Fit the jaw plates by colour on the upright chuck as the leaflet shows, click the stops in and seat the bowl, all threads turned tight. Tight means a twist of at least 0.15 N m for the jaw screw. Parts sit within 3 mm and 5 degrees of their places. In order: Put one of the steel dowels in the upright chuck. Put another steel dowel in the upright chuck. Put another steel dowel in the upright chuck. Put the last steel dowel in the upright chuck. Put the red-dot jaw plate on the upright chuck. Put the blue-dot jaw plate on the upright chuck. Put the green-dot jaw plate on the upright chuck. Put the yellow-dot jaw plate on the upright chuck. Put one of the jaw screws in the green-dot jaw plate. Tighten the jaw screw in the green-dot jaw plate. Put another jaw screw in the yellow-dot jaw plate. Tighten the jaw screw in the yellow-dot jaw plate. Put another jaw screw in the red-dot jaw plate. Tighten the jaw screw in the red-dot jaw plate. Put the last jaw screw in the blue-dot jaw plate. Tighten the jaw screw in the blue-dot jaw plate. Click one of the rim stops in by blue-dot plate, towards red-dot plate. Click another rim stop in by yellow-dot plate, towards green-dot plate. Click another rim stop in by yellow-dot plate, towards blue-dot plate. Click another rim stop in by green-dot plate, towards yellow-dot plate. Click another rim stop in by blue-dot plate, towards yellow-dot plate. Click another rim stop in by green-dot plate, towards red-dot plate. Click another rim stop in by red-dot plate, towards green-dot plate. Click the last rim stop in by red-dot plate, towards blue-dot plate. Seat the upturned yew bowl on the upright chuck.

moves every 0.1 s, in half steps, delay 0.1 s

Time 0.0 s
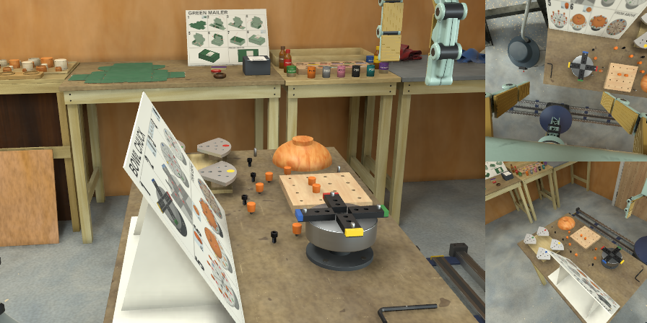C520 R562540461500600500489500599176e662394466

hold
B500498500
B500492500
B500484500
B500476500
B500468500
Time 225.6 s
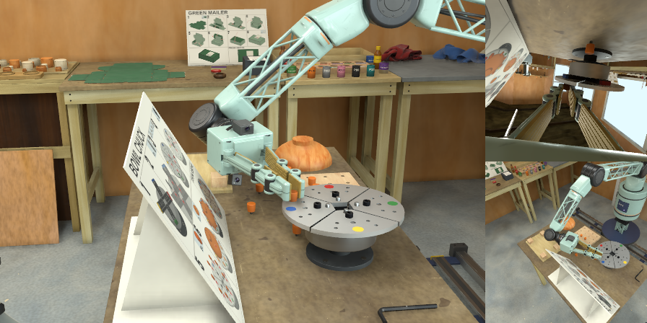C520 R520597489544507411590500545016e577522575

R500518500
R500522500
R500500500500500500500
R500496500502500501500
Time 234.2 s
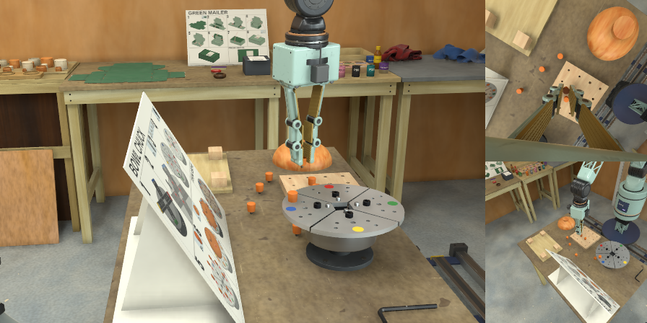C520 R533601548500600502588500548016e624445568

R523468390
R523468390
R525468391
R525470391
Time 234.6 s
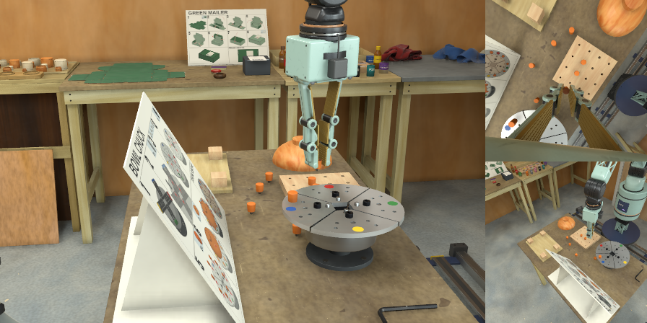C520 R538594526500600502588499548016e630443557

R525468391
R523470390
R522468392
R524470392
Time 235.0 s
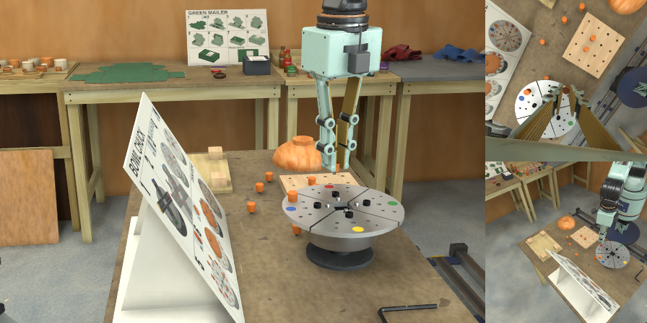C520 R544588503500600501588499548016e635442546

R525468391
R525472391
R524474392
R522488402
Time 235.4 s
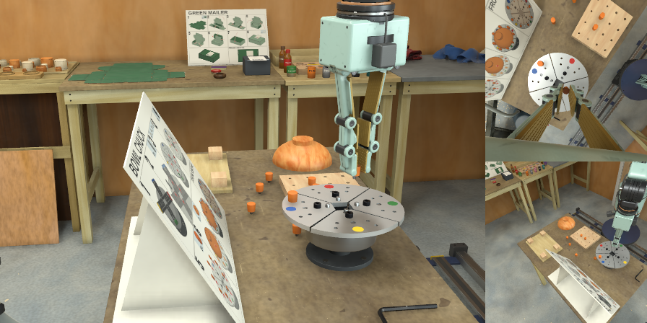C520 R549581481500600501588499548016e638444535

R517508418
R512536440
R508556462
R505556480
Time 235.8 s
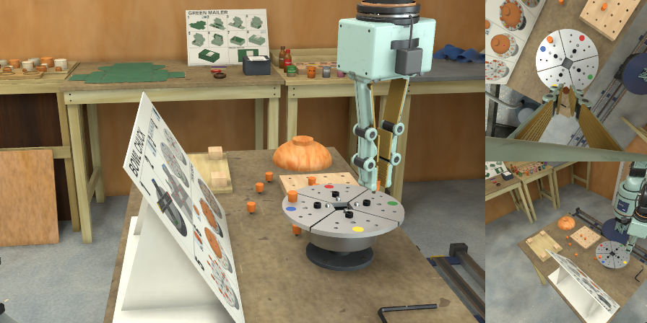C520 R553582463501600502588499548016e639449525

R501544492
R500524500
R499510502499500502500
hold
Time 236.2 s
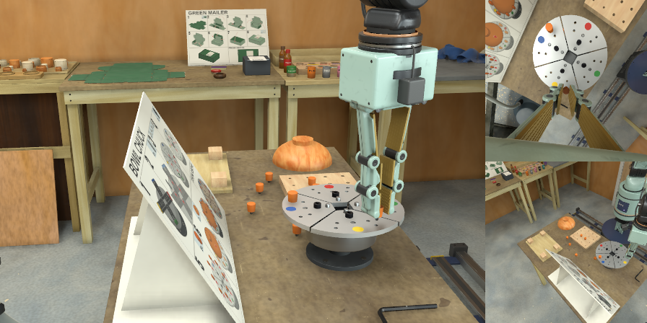C520 R553591461501600501588499548016e637452522

hold
hold
hold
R502504501
R502508501
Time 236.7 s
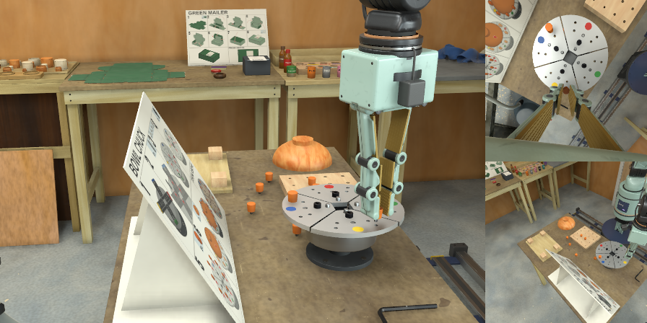C520 R553592461500600501588500548016e637452522

R500508500
R500506500
R500506500
R500508500
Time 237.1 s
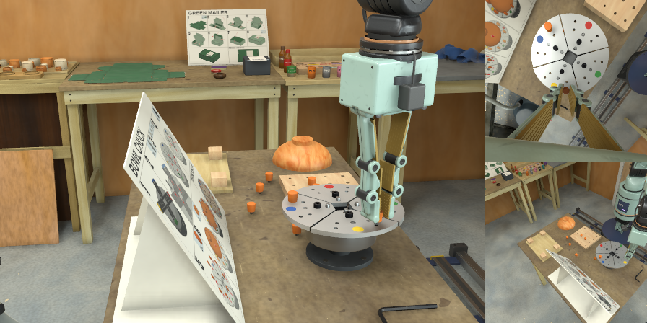C520 R554593461500600501588499548016e637453522

R500510500
R500512500
R500512500
R500512500
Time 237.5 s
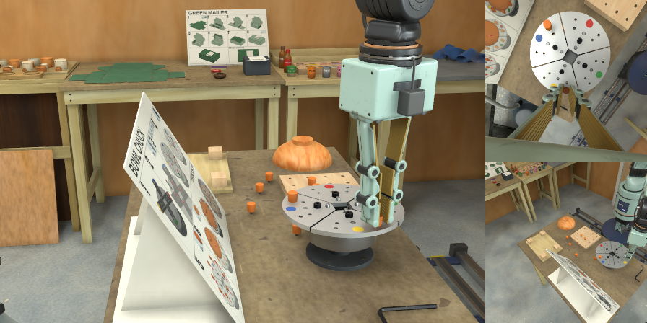C520 R554595461500600501588500548016e636453521

R500518500
R500522500
R500524500500500500500
R500526500
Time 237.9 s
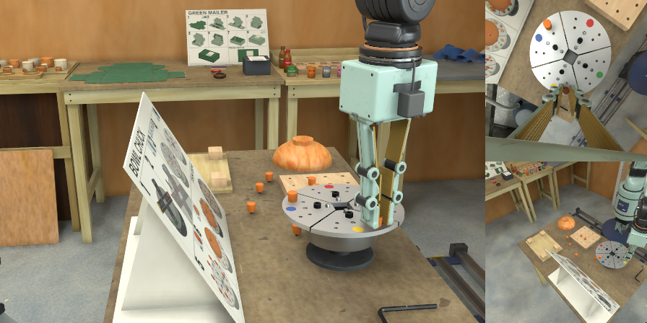C520 R554596461500600500588500548016e636454521

R500526500
R498502499
R500502500
hold
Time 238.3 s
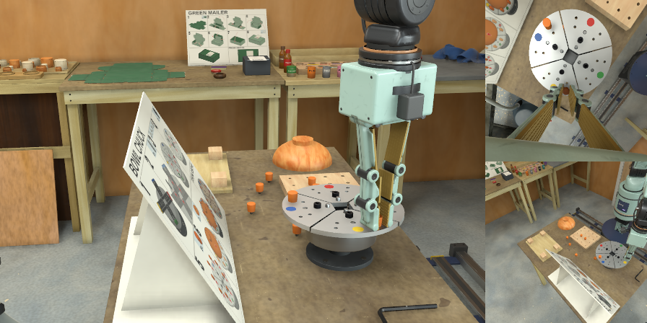C520 R554597461500600500588500548016e636454521

hold
hold
hold
R500502500500500500510
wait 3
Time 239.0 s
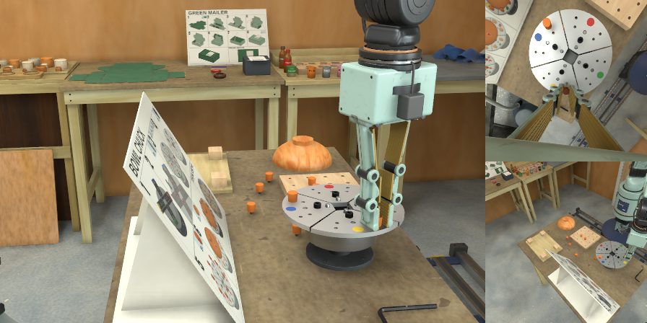C520 R554597461500600500588500548017e636454521

R500500500
R500486500
R497466503
R490450513
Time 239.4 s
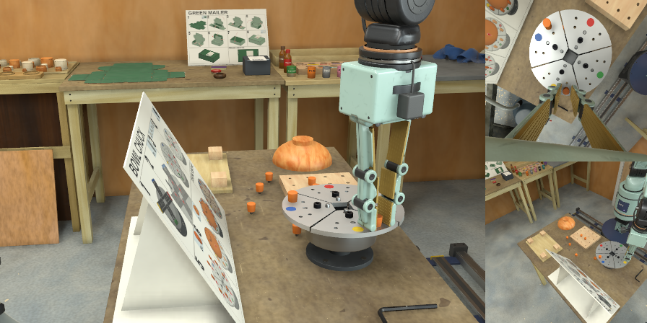C520 R553596461500600500588500548026e636453522

R480450526
R464464545
R452480562501500498506
R440494576
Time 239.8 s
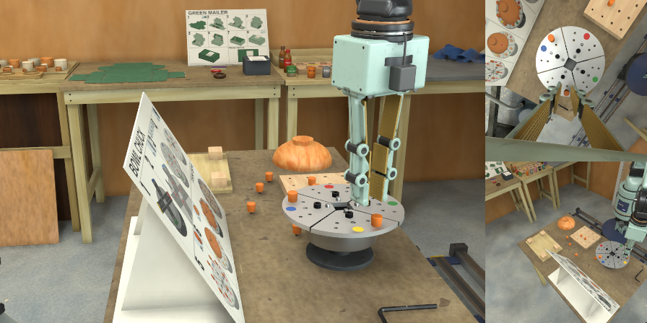C520 R550586466500600500587500548026e637450526

R434500582
R432500588
R430500587
R430500587
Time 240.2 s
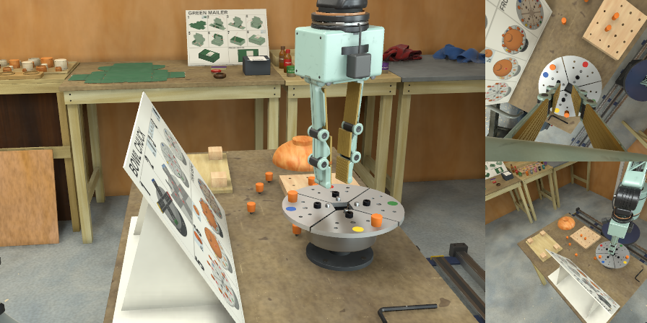C520 R537586482501600500587499548032e629452535

R433502586
R433502586
R430504587
R431512585
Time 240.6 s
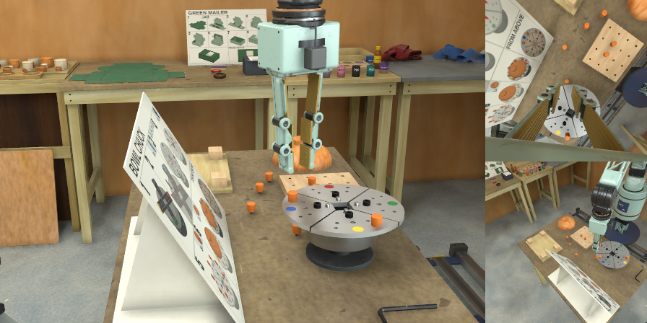C520 R522586500501600500587499549032e621456544

R434528582
R443548573
R452566562
R466582542
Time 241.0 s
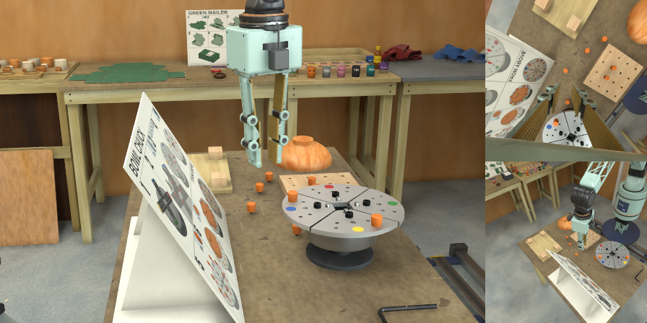C520 R509591517502600500587499548032e612463552

R479584528
R490574513
R497556503
R499536497
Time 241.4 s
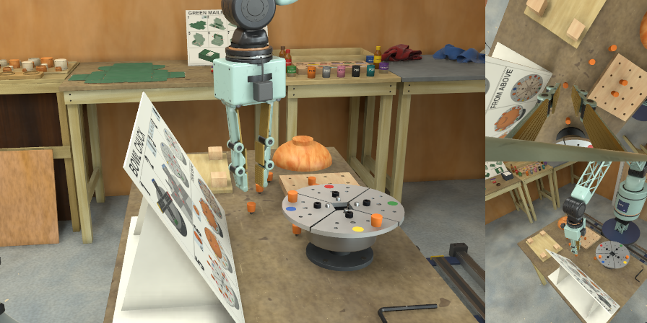C520 R503607523502600500587499548032e604472554

R501520498
hold
hold
hold
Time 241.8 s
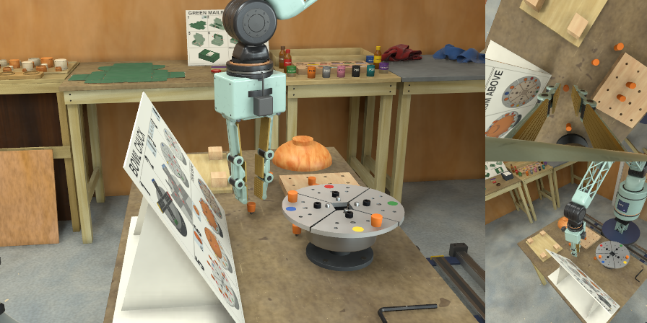C520 R503612523501600500587499548032e603474554

R500514500
R500526500
R501528498
R503518499499500502500
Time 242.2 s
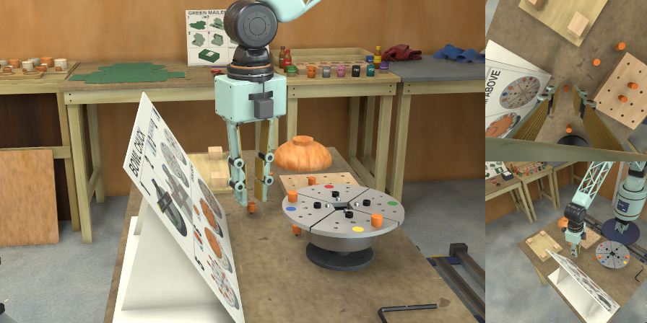C520 R503614523500600500587499548032e603475553

R500508500
R500506500
R500504500
R500500500500500500468
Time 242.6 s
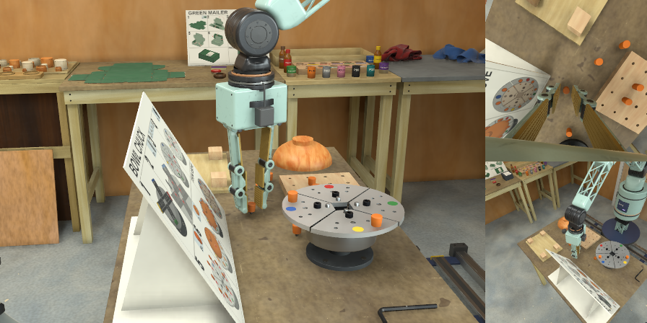C520 R503617523500600500587500548032e602475553

R500500500
hold
hold
hold
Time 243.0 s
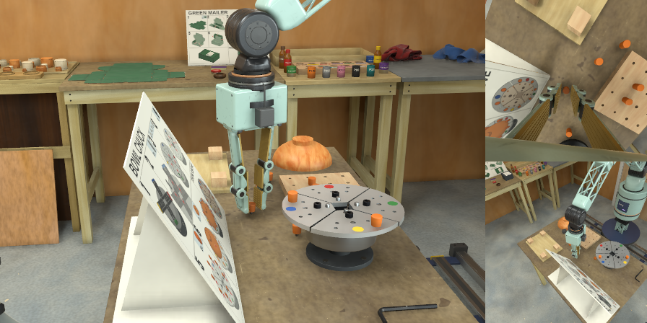C520 R504617523500600500587500548020e602475553

hold
R500496500
R500480500
R501460498
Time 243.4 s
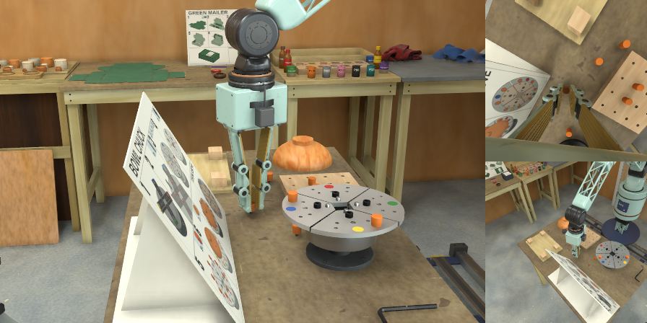C520 R504617523500600500587500548016e602475553

R502436495
R506422487
R514412473
R521410459
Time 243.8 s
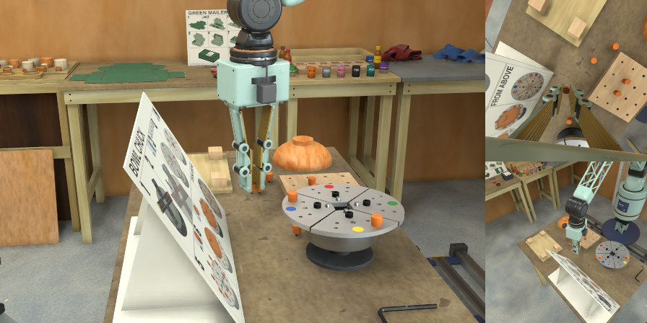C520 R504603521499600500587501548016e606469554

R529422441
R537436427
R544458412
R548472408
